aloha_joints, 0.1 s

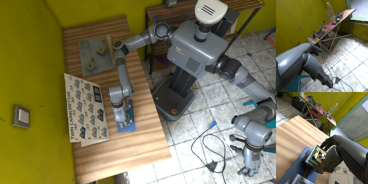R joints 53 49 -45 103 68 -65 7, 627 -81 116, 1 0 -100, 67 75 1, 65, tips 17 6 124, 27 88 125, 6 87 125, -13 41 61. L joints -14 71 34 130 51 -104 64, 423 509 239, 1 0 -100, -64 -77 0, 96, tips 17 13 122, 29 -106 123, 6 -107 125, -18 -107 121. Torso joints 604. Base. Camera 710 148 1064, -27 -28 -92, -66 75 -3
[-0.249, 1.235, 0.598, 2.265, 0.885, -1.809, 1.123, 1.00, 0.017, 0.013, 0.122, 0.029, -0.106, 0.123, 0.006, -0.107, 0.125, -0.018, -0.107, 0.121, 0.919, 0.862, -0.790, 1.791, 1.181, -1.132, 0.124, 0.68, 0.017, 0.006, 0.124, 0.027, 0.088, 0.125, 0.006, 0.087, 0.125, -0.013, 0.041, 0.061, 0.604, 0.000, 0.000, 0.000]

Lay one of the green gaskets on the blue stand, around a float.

[-0.249, 1.235, 0.598, 2.265, 0.885, -1.809, 1.123, 1.00, 0.017, 0.013, 0.122, 0.029, -0.106, 0.123, 0.006, -0.107, 0.125, -0.018, -0.107, 0.121, 0.912, 0.859, -0.795, 1.789, 1.174, -1.124, 0.123, 0.53, 0.017, 0.008, 0.124, 0.027, 0.087, 0.125, 0.006, 0.085, 0.125, -0.013, 0.041, 0.062, 0.604, 0.000, 0.000, 0.000]
